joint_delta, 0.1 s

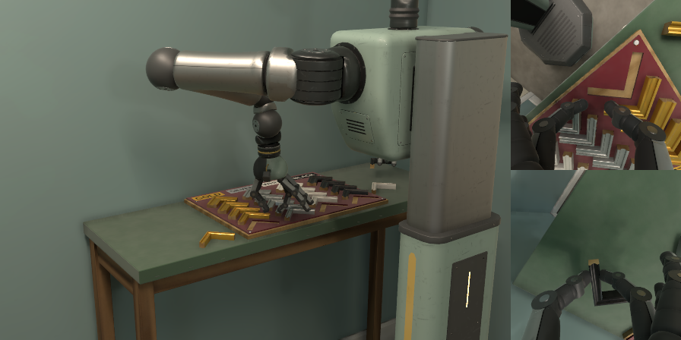R joints 98 59 -117 78 -69 11 -25, 545 -471 60, 0 5 -100, -70 71 4, 7, tips 0 -14 145, 23 88 140, 0 11 147, -23 88 140. L joints 93 40 -111 132 -69 -11 44, 358 141 59, -1 -7 -100, 71 70 -6, 21, tips 0 21 145, 23 -95 134, 0 -18 147, -23 -98 133. Torso joints 733. Base. Camera -981 1088 636, 80 -53 -28, -56 -83 -1

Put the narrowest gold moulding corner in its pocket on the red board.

R507530510617490461579493t500521490i500493504m500469482r500493504 L507570487513500500442499t500500500i500496497m500500500r500496496 B500500500
